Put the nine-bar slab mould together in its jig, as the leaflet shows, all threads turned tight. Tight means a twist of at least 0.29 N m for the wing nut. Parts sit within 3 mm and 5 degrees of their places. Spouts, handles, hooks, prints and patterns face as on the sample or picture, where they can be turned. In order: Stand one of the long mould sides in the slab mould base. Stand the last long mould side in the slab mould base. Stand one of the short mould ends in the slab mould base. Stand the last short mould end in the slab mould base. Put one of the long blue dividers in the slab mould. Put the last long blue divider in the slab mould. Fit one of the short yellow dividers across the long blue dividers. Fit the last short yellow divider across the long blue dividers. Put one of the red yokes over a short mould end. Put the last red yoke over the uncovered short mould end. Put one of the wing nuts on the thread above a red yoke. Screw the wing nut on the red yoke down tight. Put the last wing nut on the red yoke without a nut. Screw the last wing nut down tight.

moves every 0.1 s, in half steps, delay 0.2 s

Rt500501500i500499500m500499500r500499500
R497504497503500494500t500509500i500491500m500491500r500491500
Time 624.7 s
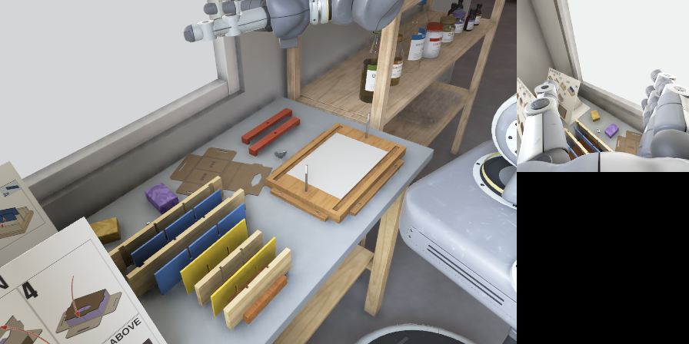C538 R474553424400507504504509599152t500408676i530590678m500590678r470590678e591479370

R491512494508500489500t500512500i500488500m500488500r500488500
R480524489515498476500t500510499i500489499m500489499r500489499
R469540486524496462500t500508499i500490499m500490499r500490499
R462550482531492452500t500507500i500489500m500489500r500489500
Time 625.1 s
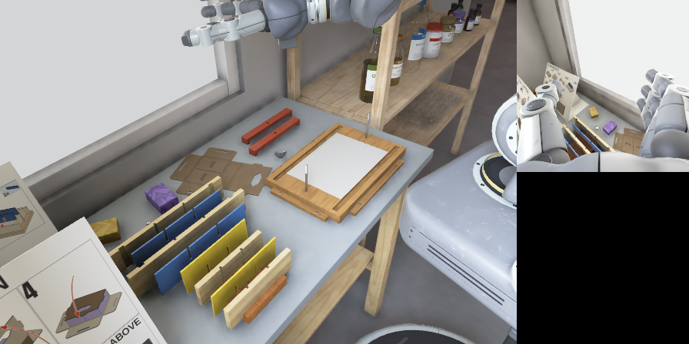C538 R473555423401513504504505600139t500418677i530579679m500579679r470579679e592479369

R457556475533488446500t500507500i500488500m500488500r500488500
R462548482529488450500t500507500i500488500m500488500r500488500
R472534489522492463500t500507499i500488500m500488500r500488500
R482524493515492473500t500508499i500488500m500488500r500488500
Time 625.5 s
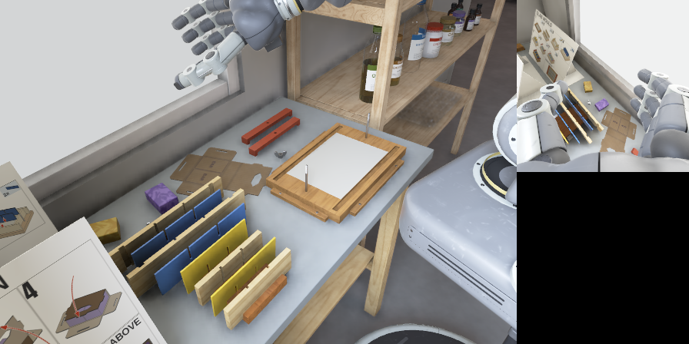C538 R464567418412547503494482598117t500426676i530566678m500566678r470566678e591479368

R484522490512492476500t500509500i500488500m500488500r500488500
R483524492511492477500t500510500i500488500m500488500r500488500
R479524490511492477500t500511500i500488500m500488500r500488500
R480524492511490477500t500511500i500488500m500488500r500488500
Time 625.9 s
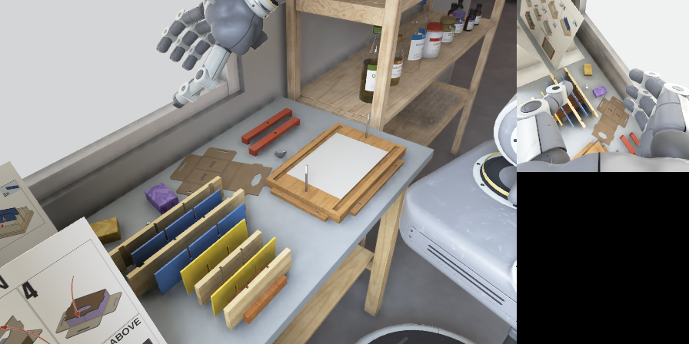C538 R460573417423564505483473595093t500435676i530551678m500551678r470551678e587479370

R483524492510490476500t500511500i500488500m500488500r500488500
R483526492510490476500t500510500i500488500m500488500r500488500
R483526492510490476500t500512500i500488500m500488500r500488500e458508509
R480526492510488476500t500512500i500488500m500488500r500488500e453510505
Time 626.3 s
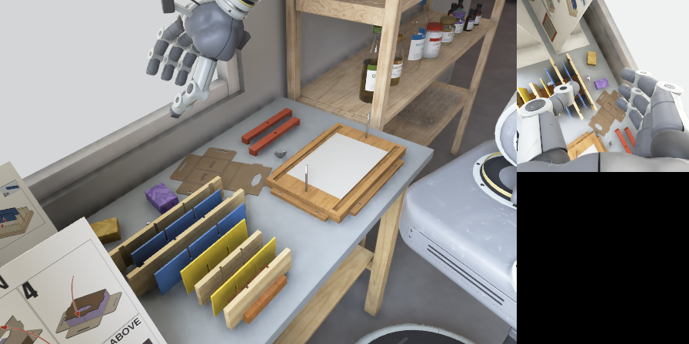C538 R456578415435576505471469591066t500447676i530536678m500536678r470536678e581480374

R472534486512482467500t500512500i500488500m500488500r500488500
R464546485514478457500t500512500i500495500m500495500r500495500
R459554485515474453500t500512500i500495500m500495500r500495500
R457560484514472452500t500513500
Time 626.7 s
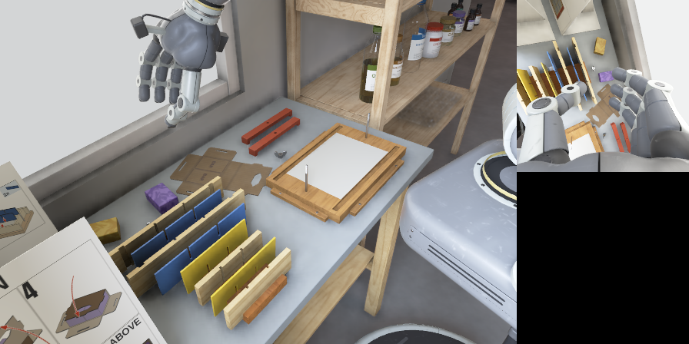C538 R451586412453588505454471584039t500460676i530522678m500522678r470522678e569483377

R460562483509472453500t500513500
R470556488505478463500t500503499i500497499m500497499r500497499
R482546490503486477500t500511496i500493498m500493498r500493498
R494530494501494490500t500503499i500499500m500499500r500499500
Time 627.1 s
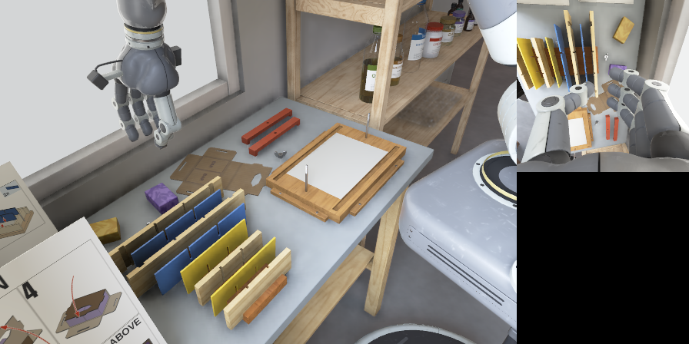C538 R442599409486599506429486569021t500474676i530519678m500519678r470519678e544494381

R500518497t500511497i500496499m500496499r500496499
R501510501t500499502i500503501m500503501r500503501
R501504501t500501500i500501500m500501500r500501500
Rt500497502i500504501m500504501r500504501
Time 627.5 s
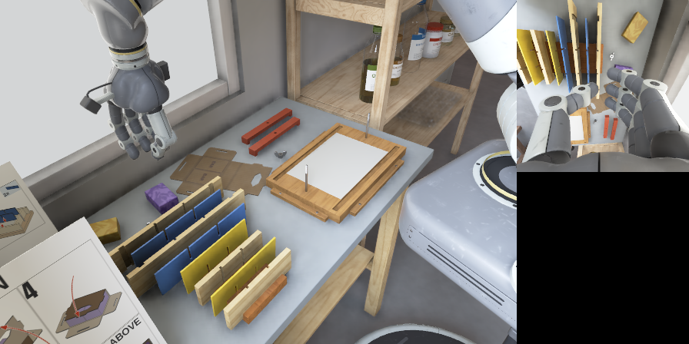C538 R441605408493600506426491566010t500482674i530515677m500515677r470515677e535501381

R500500500
hold
hold
R500512500
R500530500
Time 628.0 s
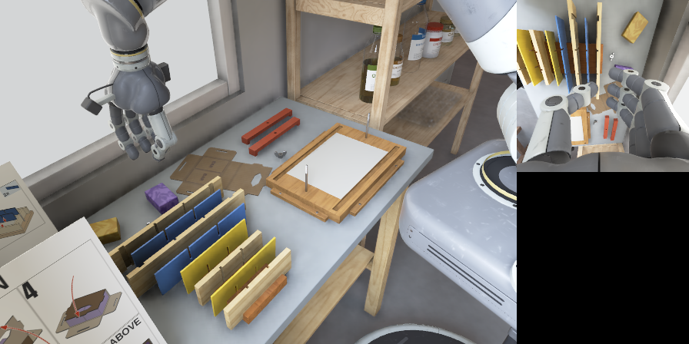C538 R441606408493600506426490566016t500479676i530518678m500518678r470518678e535501381

R499558499
R499580499
R497598497500498500500
R496600499
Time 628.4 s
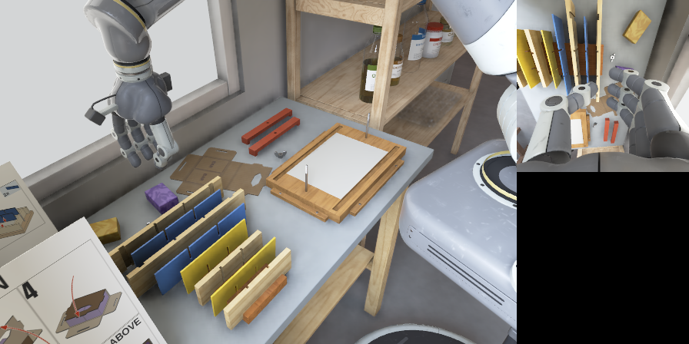C538 R441613408493600506426490566017t500479676i530519678m500519678r470519678e533503382

R499586499
R500564500
R500540500
R500524500
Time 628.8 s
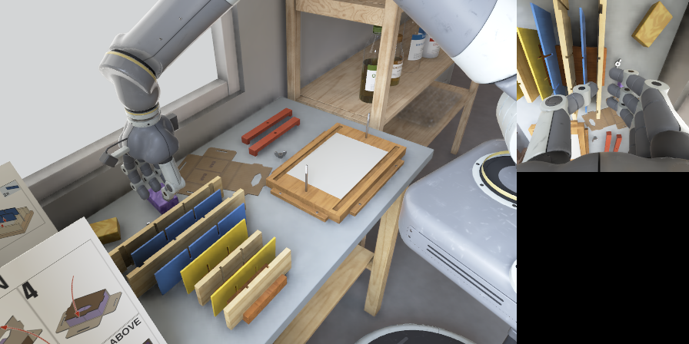C538 R440634407493600506425491566017t500479676i530519678m500519678r470519678e525511384

R501512499
R503504500
hold
hold
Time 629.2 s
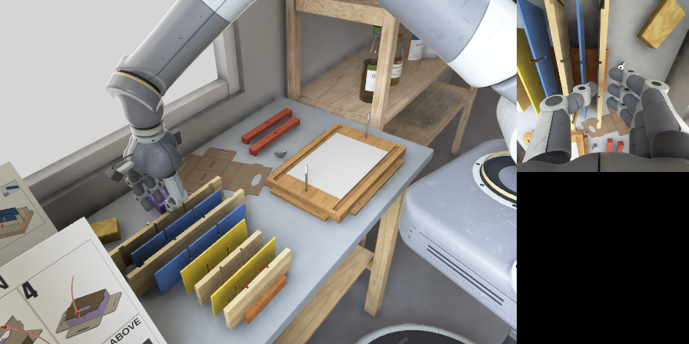C538 R440640407493600506425491566017t500479676i530519678m500519678r470519678e523514385

hold
R499512501
R499524501
R499532501
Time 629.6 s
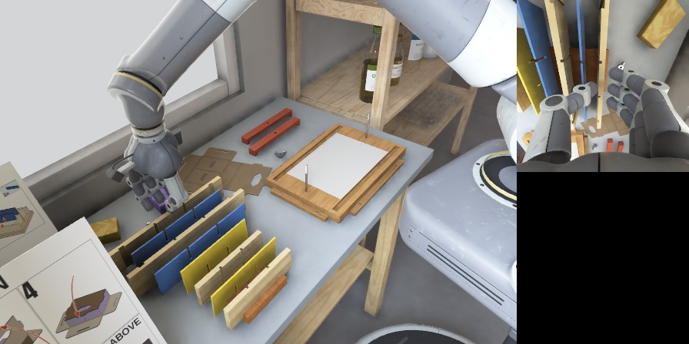C538 R440641407493600506425490566017t500479676i530519678m500519678r470519678e523513385

R500532500
R503528500
R501520501
R500512500
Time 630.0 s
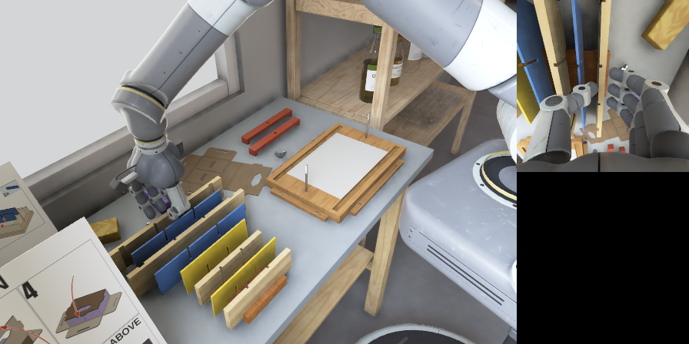C538 R440648407493600506425491566017t500479676i530519678m500519678r470519678e520517385

R500506500
hold
hold
Rt500505500i500495500m500495500r500495500
hold
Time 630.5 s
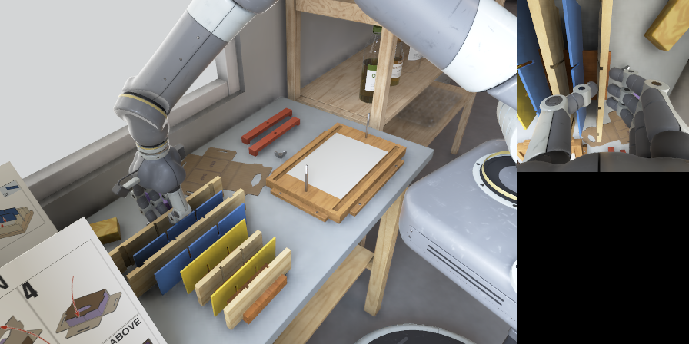C538 R440650408493600506425490566016t500479676i530519678m500519678r470519678e519518386

Rt500505500i500495500m500495500r500495500
Rt500501500i500495500m500495500r500495500
Rt500503499i500498499m500498499r500498499
Rt500511496i500495498m500495498r500495498
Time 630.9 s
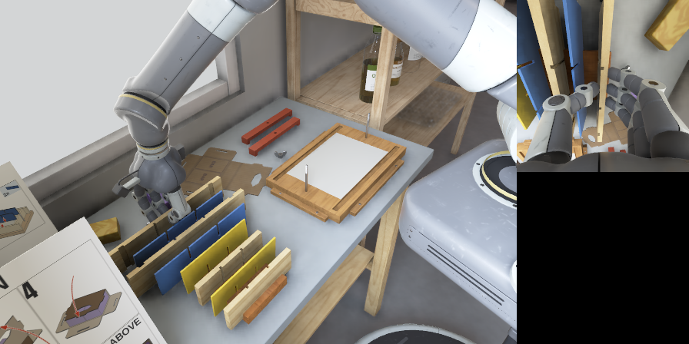C538 R440650408493600506425490566009t500482676i530515678m500515678r470515678e519518386

Rt500518492i500493496m500493496r500493496
Rt500520491i500491496m500491496r500491496
R500492500i500490496m500490496r500490496
R500482500
R500466500
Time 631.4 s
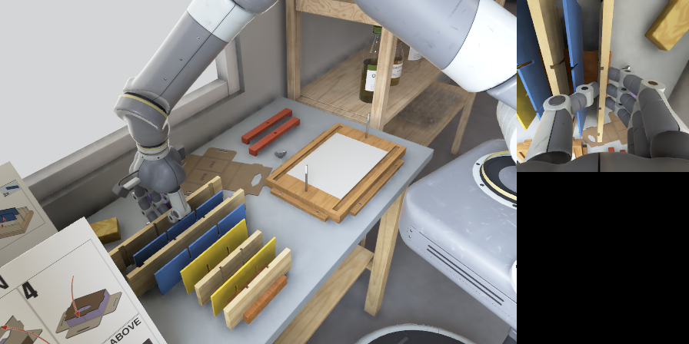C538 R440650408493600506425490566006t500484676i530514678m500513678r470513678e519518386

R500450500
R500434500
R501426501
R501434501
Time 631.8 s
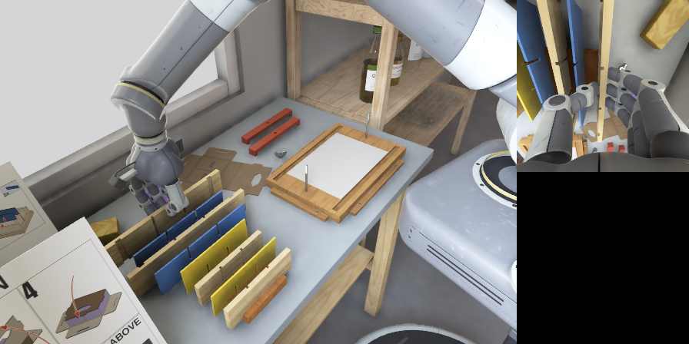C538 R440643407493600506425490566006t500484676i530513678m500513678r470513678e522515385

R500456500
R500478500
R500490500
hold
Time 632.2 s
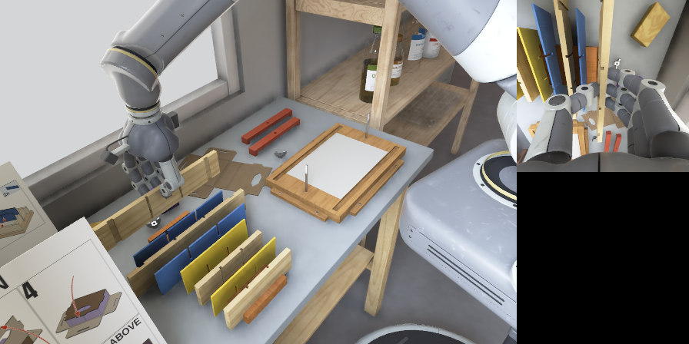C538 R440630408492600506425490566006t500484676i530513678m500513678r470513678e527509384

R500498500
hold
hold
hold
R503486500
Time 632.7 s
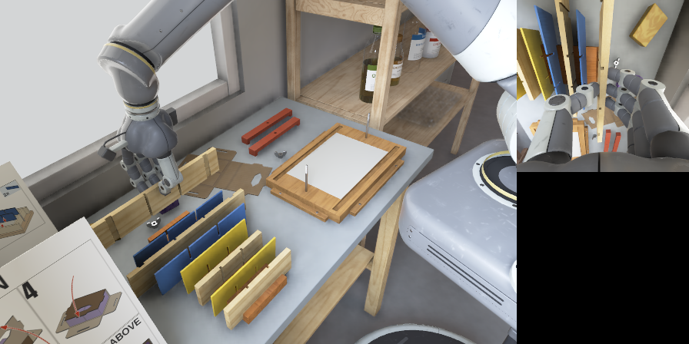C538 R440629408493600506425490566006t500484676i530513678m500513678r470513678e527509384

R509474506
R530466524
R554468542
R571480556
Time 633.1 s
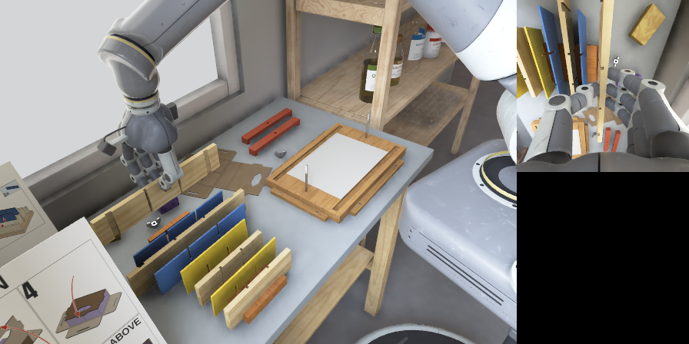C538 R441625409493600506425490565006t500484676i530513678m500513678r470513678e529507383

R581492563
R584498566
R586500567
R586500567
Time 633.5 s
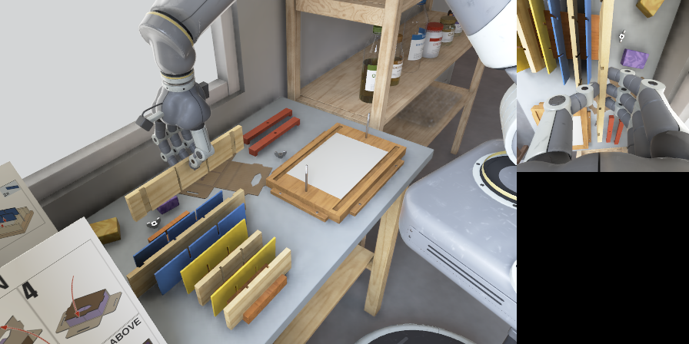C538 R457622421492599506425490565006t500484676i530513678m500513678r470513678e539499387

R584498566
R584498566
R584500566
R584500566
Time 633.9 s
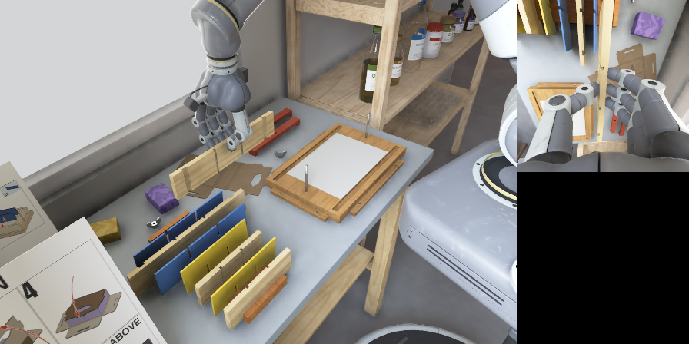C538 R476622436492600506425490566006t500484676i530513678m500513678r470513678e549494392

R583498567
R583498567
R584500566
R584498566
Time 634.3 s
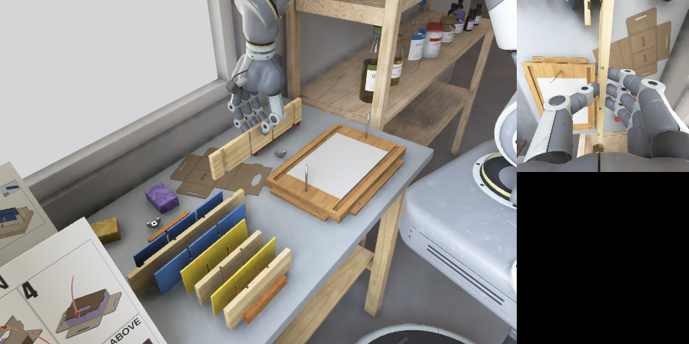C538 R495622451492600506425490565006t500484676i530513678m500513678r470513678e558491396

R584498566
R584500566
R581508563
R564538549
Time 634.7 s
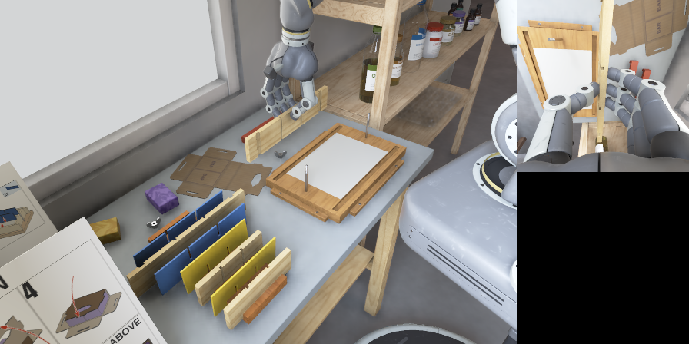C538 R514622465492600506425490566006t500484676i530513678m500513678r470513678e566490401

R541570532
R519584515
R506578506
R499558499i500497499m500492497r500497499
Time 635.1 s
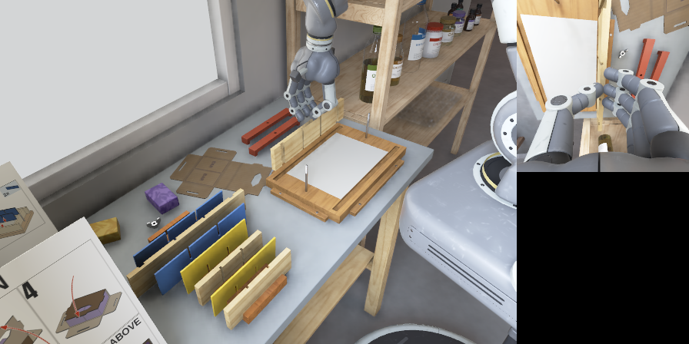C538 R526632475493600506425491566000t500492672i530507675m500510676r470507675e568493409

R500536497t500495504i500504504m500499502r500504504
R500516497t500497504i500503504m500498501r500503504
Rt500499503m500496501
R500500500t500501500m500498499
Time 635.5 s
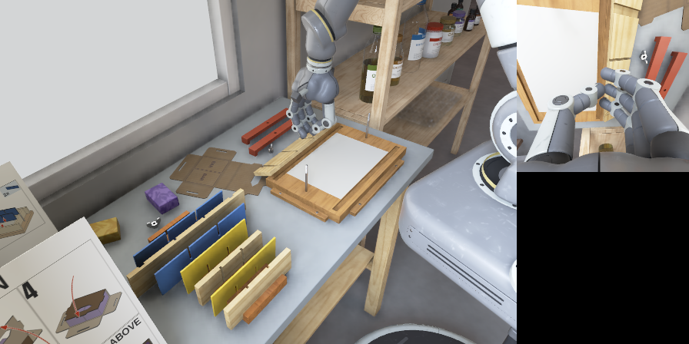C538 R526644475493600506425491566000t500491674i530506677m500512678r470506676e564499416

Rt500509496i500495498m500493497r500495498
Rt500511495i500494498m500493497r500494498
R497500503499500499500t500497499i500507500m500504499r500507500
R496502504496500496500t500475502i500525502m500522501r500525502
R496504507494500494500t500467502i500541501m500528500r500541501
